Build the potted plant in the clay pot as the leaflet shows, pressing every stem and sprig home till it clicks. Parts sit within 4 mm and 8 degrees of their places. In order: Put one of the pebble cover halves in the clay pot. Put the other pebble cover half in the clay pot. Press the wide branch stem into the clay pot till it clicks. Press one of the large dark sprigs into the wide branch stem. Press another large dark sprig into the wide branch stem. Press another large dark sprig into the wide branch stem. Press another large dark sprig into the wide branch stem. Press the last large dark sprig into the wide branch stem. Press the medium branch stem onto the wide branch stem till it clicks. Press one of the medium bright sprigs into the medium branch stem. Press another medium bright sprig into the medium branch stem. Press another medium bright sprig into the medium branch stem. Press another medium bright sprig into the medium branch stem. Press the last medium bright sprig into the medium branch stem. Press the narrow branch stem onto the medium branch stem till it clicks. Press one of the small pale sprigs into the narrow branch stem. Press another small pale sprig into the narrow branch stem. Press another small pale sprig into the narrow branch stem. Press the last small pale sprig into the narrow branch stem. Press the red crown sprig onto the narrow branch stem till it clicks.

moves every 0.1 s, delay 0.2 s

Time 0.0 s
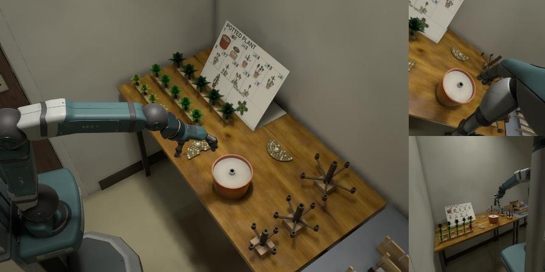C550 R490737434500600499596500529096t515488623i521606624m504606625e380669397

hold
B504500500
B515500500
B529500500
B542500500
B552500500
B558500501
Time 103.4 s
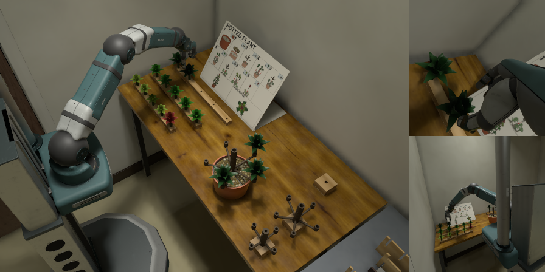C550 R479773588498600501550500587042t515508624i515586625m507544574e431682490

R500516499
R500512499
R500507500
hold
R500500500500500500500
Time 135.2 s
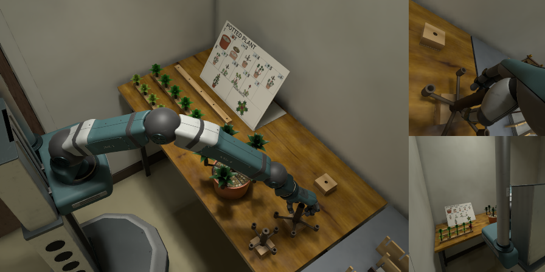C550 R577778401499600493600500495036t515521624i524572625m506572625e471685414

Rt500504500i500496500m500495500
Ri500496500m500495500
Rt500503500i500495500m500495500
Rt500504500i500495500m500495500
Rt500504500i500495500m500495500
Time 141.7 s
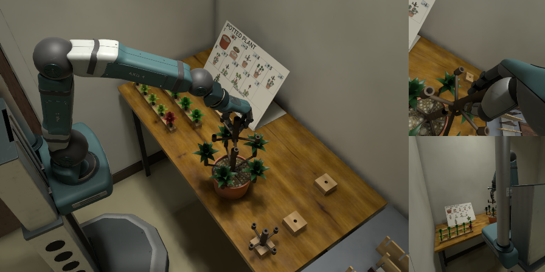C550 R523718443503600494598499520012t515532624i524559625m507560625e411639426

R500507500497496500500
R499508500497496500500
R499508500498496500500t503525490m498486493
R500507500
R500506500
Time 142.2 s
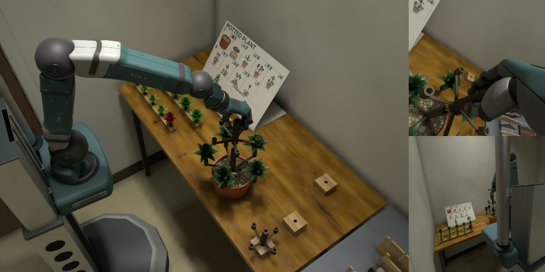C550 R523721443503600491597499525012t515532624i524559625m507560625e412639426

R500507500500500500500
R500508500t502518494i498492497m500489495
R500507500
Rt502520493i498490497
Rt502523492i498489496m500487494
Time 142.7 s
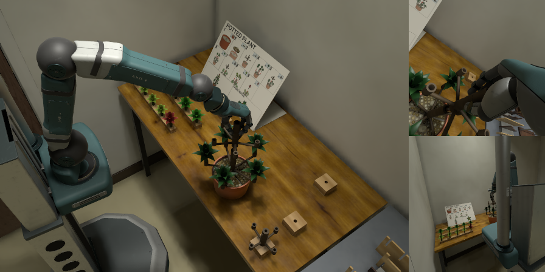C550 R523724443504599490597499526012t515532624i524559625m505559625e413639427

Rt502524491i498488496
R499505500
R500498500
R500491499
R500486499t502521492i498490496m500488494
R499485500t501517494i498492497m501490495
R500490500
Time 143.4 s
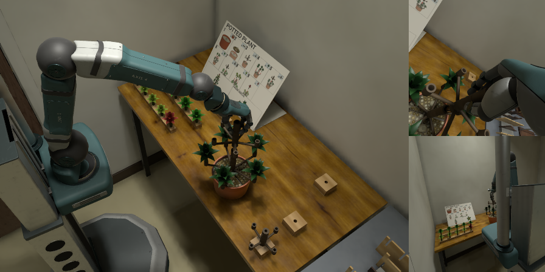C550 R523722443503599490597500526012t515532624i524559625m505559625e412639426

hold
hold
hold
R500504500501501500500
R500508500501502500500
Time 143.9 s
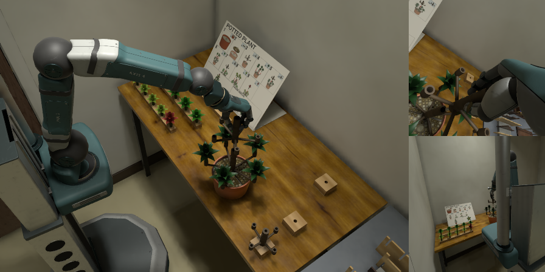C550 R523718443503599490597500526013t515531624i524559625m507559625e411639426

R500510500501502499500
R500509500501502499500
R501507500
R500507500
R500508500500500500500
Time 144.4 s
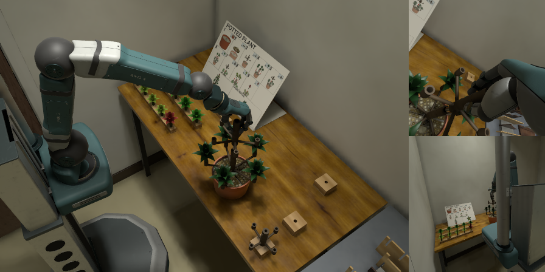C550 R523722443504600492597498523013t515531624i524559625m507559625e412639426

R500508500
R500505500
hold
hold
R500504499504506501500
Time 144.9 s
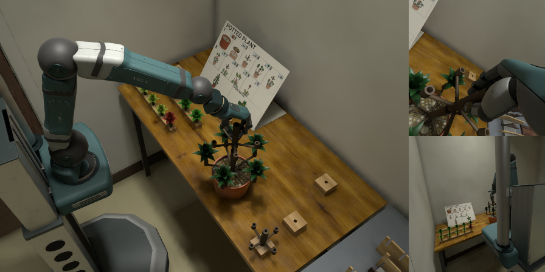C550 R523726443504600492597498523013t515531624i524559625m507559625e413639427

R501507498508511501500
R501506498509513501500
R500503499510513501500
R499501499510513501500
R499500498509512500500
